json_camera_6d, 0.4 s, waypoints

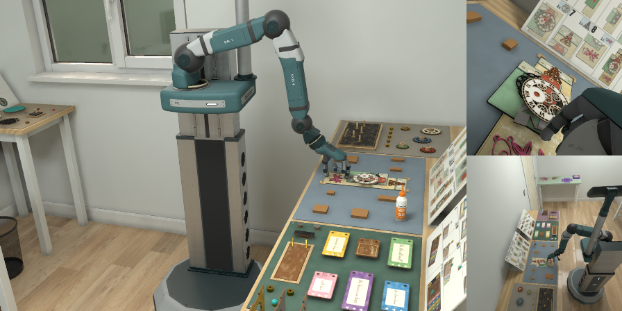R 381 71 1871, 14 87 46, 89 10 -45, 36, tips 15 11 125, 15 80 125, 6 43 72. Base. Camera 807, -6 -93 -37
{"arm": {"position": [0.381, 0.071, 1.871], "rotation": [0.437, -0.475, 0.764, 0.889, 0.097, -0.448], "gripper": 0.036, "thumb": [0.015, 0.011, 0.125], "index": [0.015, 0.080, 0.125], "middle": [0.006, 0.043, 0.072]}, "base": [0.000, 0.000, 0.000]}

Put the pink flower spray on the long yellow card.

{"arm": {"position": [0.380, 0.059, 1.866], "rotation": [0.436, -0.476, 0.764, 0.889, 0.097, -0.447], "gripper": 0.036, "thumb": [0.015, 0.011, 0.125], "index": [0.015, 0.081, 0.125], "middle": [0.006, 0.043, 0.074]}, "base": [0.000, 0.000, 0.000]}
